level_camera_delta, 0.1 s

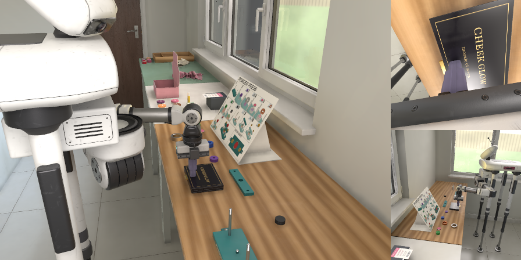R -11 584 1020, 0 100 0, 98 0 20, 0. Base. Camera 617, 0 38 93, 100 0 0

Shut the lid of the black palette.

R500474500499500501540 B500500500
